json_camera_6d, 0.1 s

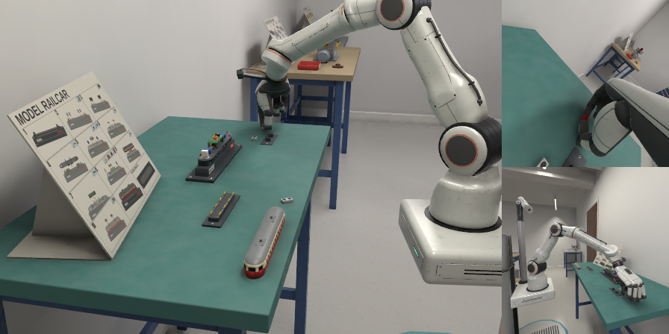R 46 -124 1775, 0 94 34, -10 -34 93, 3, tips 24 47 155, 26 82 158, 9 62 105, -14 57 94, -30 55 85. Base. Camera 485, 0 -94 -34
{"arm": {"position": [0.046, -0.124, 1.775], "rotation": [-0.995, 0.031, -0.098, -0.103, -0.341, 0.934], "gripper": 0.003, "thumb": [0.024, 0.047, 0.155], "index": [0.026, 0.082, 0.158], "middle": [0.009, 0.062, 0.105], "ring": [-0.014, 0.057, 0.094], "little": [-0.030, 0.055, 0.085]}, "base": [0.000, 0.000, 0.000]}

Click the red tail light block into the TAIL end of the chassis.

{"arm": {"position": [0.046, -0.124, 1.775], "rotation": [-0.995, 0.031, -0.098, -0.103, -0.341, 0.935], "gripper": 0.000, "thumb": [0.025, 0.051, 0.153], "index": [0.027, 0.078, 0.155], "middle": [0.009, 0.062, 0.101], "ring": [-0.014, 0.057, 0.090], "little": [-0.029, 0.055, 0.081]}, "base": [0.000, 0.000, 0.000]}
